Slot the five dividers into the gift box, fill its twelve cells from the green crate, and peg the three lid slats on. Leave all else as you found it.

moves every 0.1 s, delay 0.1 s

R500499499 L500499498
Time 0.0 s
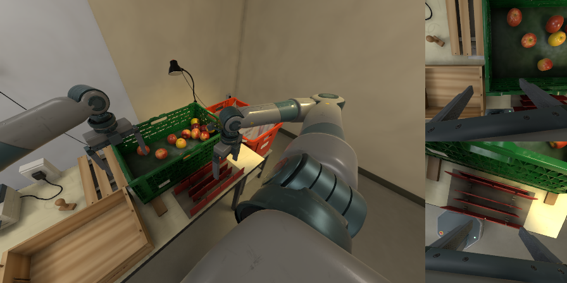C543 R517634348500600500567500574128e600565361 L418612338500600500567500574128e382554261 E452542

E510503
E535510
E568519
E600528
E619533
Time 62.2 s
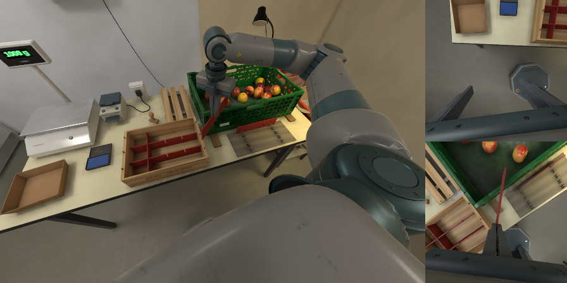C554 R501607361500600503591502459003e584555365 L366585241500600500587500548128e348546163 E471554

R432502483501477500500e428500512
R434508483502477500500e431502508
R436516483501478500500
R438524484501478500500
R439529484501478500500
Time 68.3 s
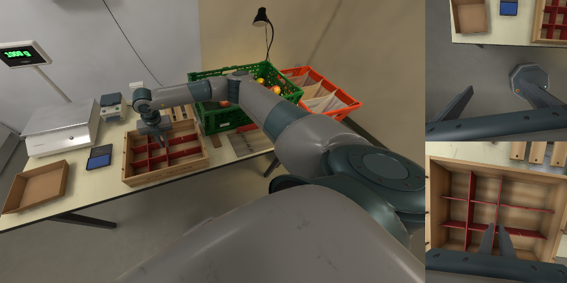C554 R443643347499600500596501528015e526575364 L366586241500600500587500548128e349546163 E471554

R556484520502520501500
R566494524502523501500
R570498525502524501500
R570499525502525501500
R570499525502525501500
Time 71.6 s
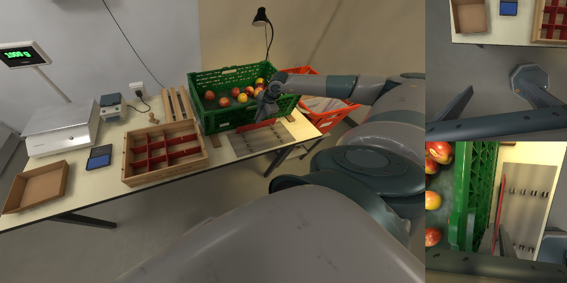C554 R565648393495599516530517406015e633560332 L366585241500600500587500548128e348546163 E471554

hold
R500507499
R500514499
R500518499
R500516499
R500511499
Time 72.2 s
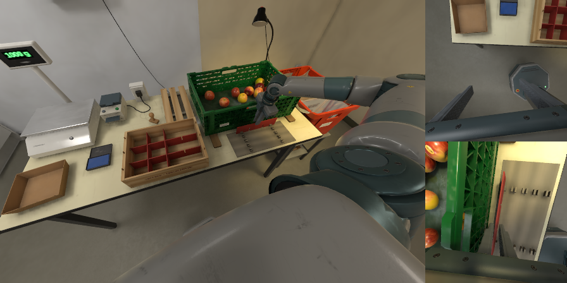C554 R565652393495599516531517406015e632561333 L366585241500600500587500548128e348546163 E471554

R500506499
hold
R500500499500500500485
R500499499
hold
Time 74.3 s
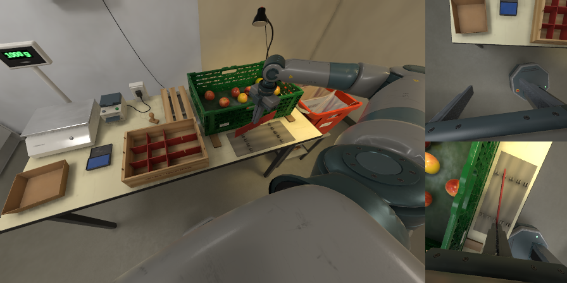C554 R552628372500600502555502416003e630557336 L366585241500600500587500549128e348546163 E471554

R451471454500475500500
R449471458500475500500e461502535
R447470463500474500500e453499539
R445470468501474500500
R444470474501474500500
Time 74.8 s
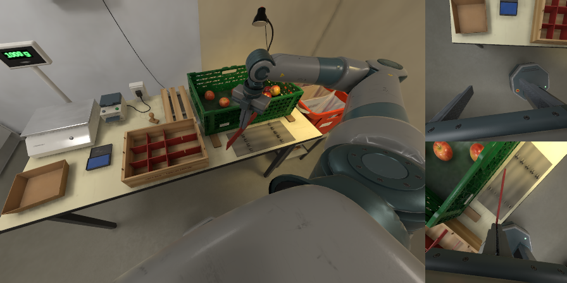C554 R532617354499600503580502440003e617558348 L366585241500600500587500548128e348546163 E471554

R443471479501475500500
R442472484501475500500
R439479490501475500500
R437487496501475499500e428487526
R435494501501476499500e431484521 Le500500501
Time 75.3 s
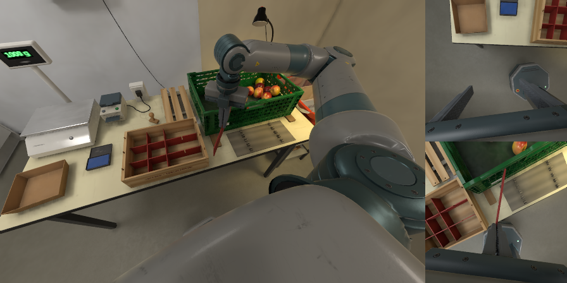C554 R509605346499600504596502473003e590556363 L366585241500600500587500548128e348546163 E471554

R435499506502476500500e435488516
R437508510502477500500e438498511
R439517513502478500500 Le499501502
R443530514501479500500
R448541513501481500500
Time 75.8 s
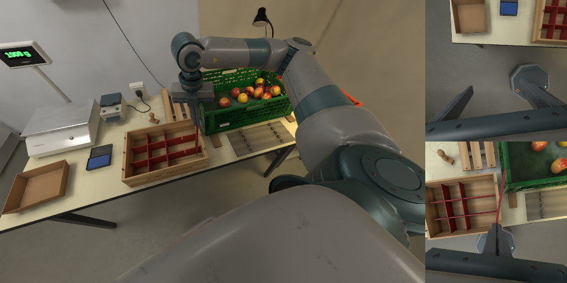C554 R483607348499600505600500506003e563553370 L366586241500600500587500549128e349546163 E471554

R455543512502483501500
R464542510502486501500
R476534507
R488527504
R496516502
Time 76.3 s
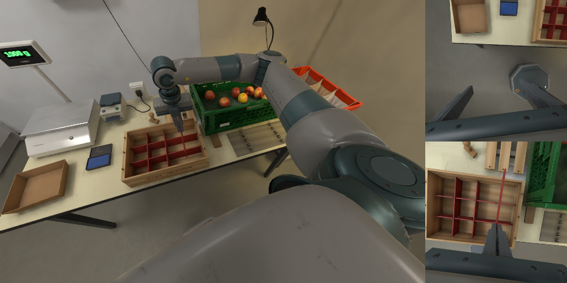C554 R465622352499600506596500528003e548562369 L366585241500600500587500548128e349546163 E471554

hold
hold
hold
hold
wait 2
R502499500
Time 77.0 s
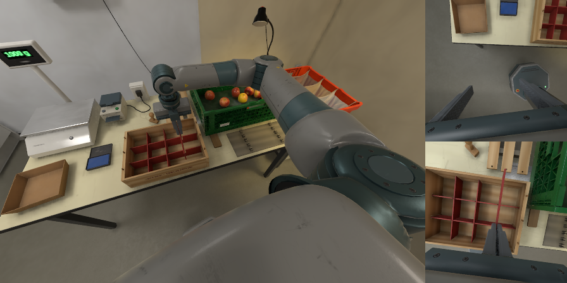C554 R463627353498600506596500529003e547565369 L366585241500600500587500549128e348546163 E471554

hold
R502499500
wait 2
R502504499
R502509499500499500500
R502512499
R501512499
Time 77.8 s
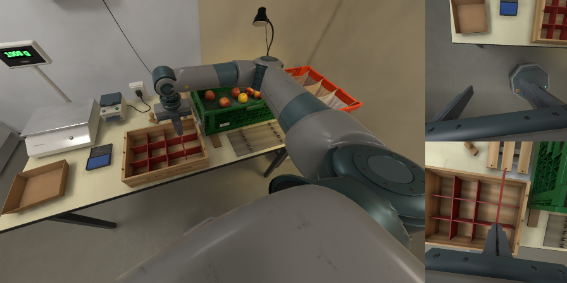C554 R463628353498600506596500530003e547565369 L366585241500600500587500548128e348546163 E471554

R501511498
R502511497
R502511498
R502511499
R501512500499500500500
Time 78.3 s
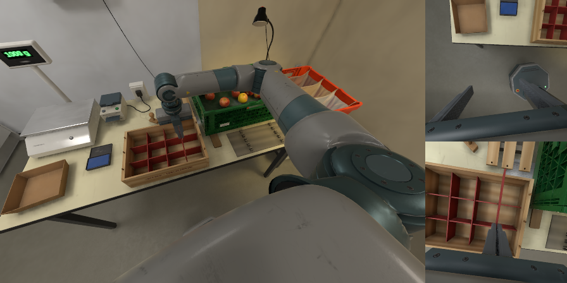C554 R464633353498600506595500530003e548568368 L366585241500600500587500548128e348546163 E471554

R501512501497500499500
R500511501495500499500
R500511502495500499500
R501513501496500499500
R501516501
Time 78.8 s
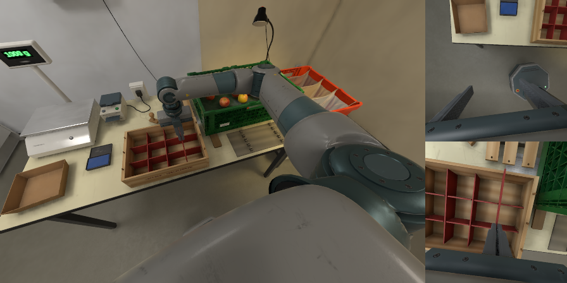C554 R463638353499600501595500530003e548571368 L366585241500600500587500548128e349546163 E471554

R501522500
R501527500
R501530500
R502529500
R502526500
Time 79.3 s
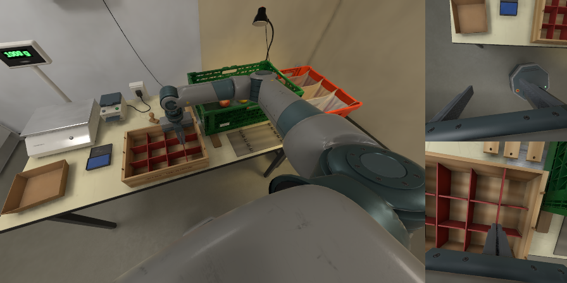C554 R463648353500600500595500530003e547576367 L366585241500600500587500548128e348546163 E471554

R501520500
R501512500
hold
hold
R501501499500500500512
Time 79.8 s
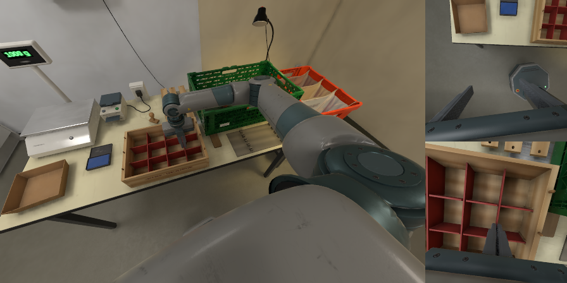C554 R463655354500600500595500530003e547580366 L366585241500600500587500548128e348546163 E471554

hold
hold
hold
hold
hold
R501488500
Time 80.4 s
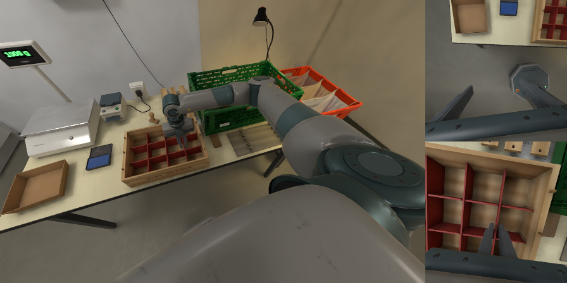C554 R463655353500600500595500530015e547580366 L366585241500600500587500548128e348546163 E471554

R501475500
R501457500
R502444500
R502436500
R502433499e496461507
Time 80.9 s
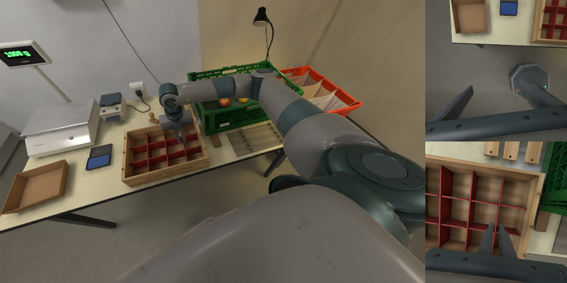C554 R463642353500600500595500530015e547575367 L366585241500600500587500548128e348546163 E471554

R501436499e495462506
R501443499
R501456499
R502469499
R501482499
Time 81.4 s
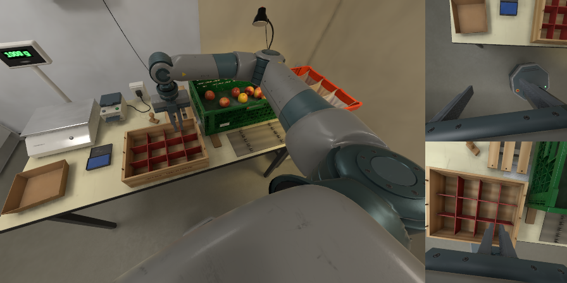C554 R463619354500600500595500530015e547561370 L366585241500600500587500548128e349546163 E471554

hold
hold
hold
hold
B501497503
B504488511
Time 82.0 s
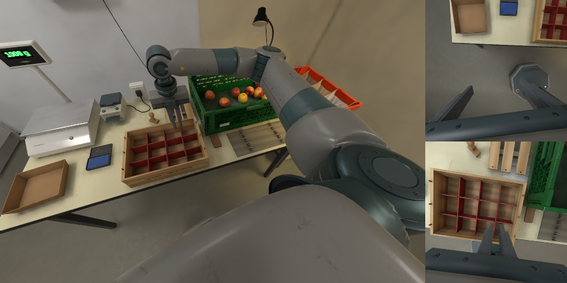C554 R463616353500600500595500530015e546558370 L366585241500600500587500548128e348546163 E471554

B508475522
R504500502 B513463532
B517453541
B520446547
B522442551
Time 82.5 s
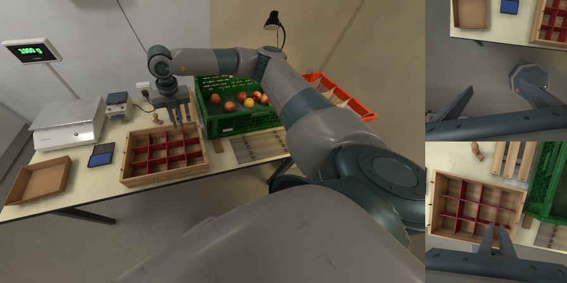C554 R464616354500600500595500530015e547558371 L367585242500600500587500548128e348546165 E471554

B522442552
B521445550
B518450545
B515458538
B511468529
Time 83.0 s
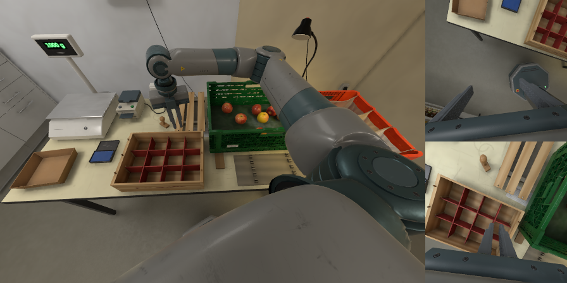C554 R463616353500600500595500530015e546558369 L366585241500600500587500549128e348546162 E471554

B507481517
hold
hold
hold
hold
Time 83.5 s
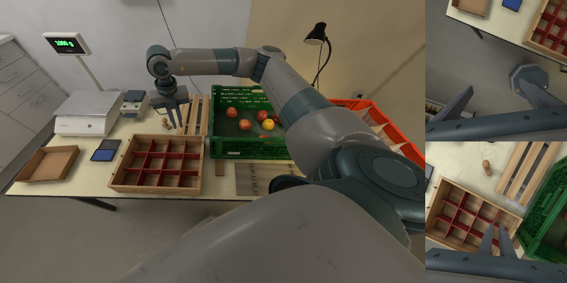C554 R463616353500600500595500530015e546558369 L366585241500600500587500549128e348546162 E471554

hold
hold
hold
hold
hold
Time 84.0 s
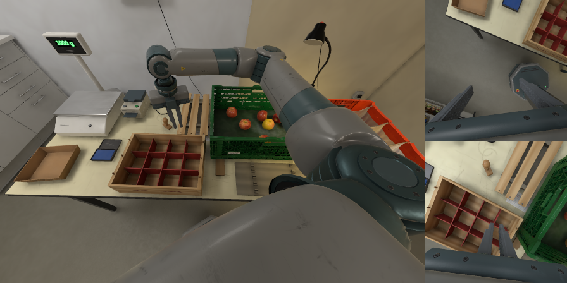C554 R463616353500600500595500530015e546558369 L366585241500600500587500548128e348546163 E471554

hold
hold
hold
E500501
E500503
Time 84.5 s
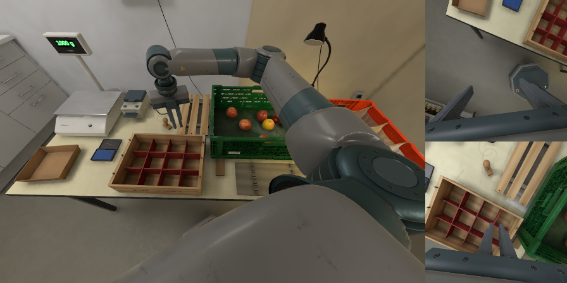C554 R463616353500600500595500530015e546558370 L366585241500600500587500548128e348546163 E471554

hold
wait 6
R503499500500500500540
R513499505500502500540
R526499512500505500540
R543499521500509500533
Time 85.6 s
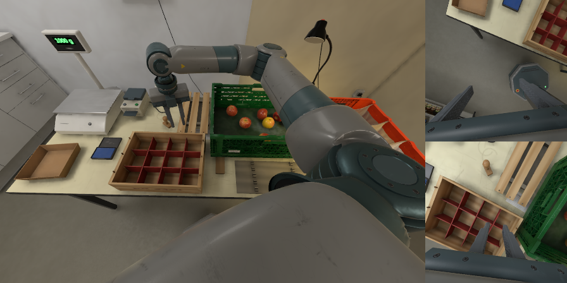C555 R464616354500600500596500530051e547558370 L366585241500600500587500549128e349545163 E471555

R556499527500512500500
R564499531500513500500
R567499533500514500500
R568499533500514500500
R568499533500514500500
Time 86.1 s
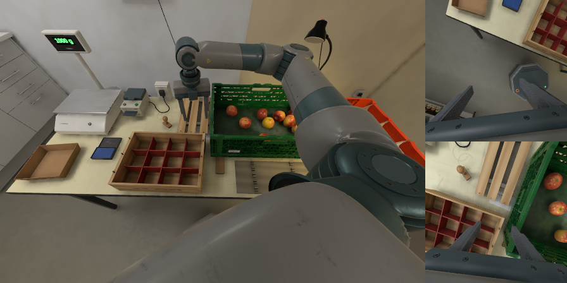C555 R485615365500600500599500515084e569558369 L366585241500600500587500548128e348545163 E471555

R568499533500514500500
R568498533500514500500
R568498533500514499500e555493478
R569499533500514499500
R568499534500514499500
